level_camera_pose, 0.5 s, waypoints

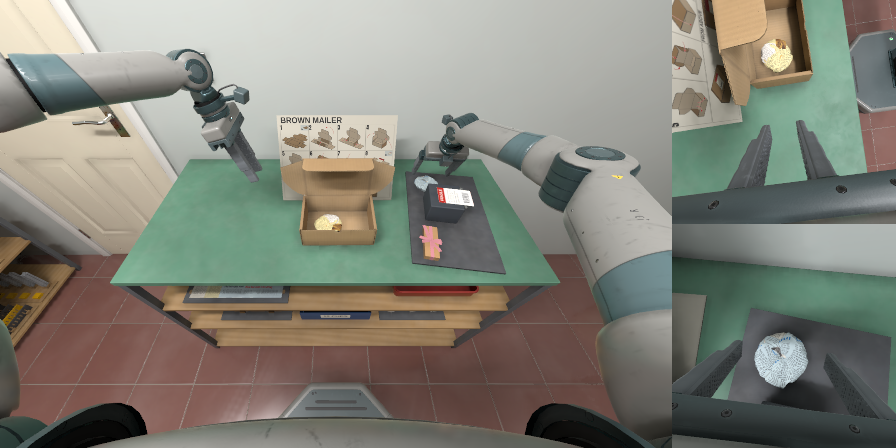R 367 587 753, 3 91 42, 100 0 -7, 117. L -226 424 541, 26 97 0, 0 0 -100, 36. Base. Head 0 50. Camera 665, 0 77 64, 100 0 0
R592647438503591542600500493117 L443606385526597500500500400036 B500500500 E500500

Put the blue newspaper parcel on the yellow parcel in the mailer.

R591661439503591542600500493117 B500499500
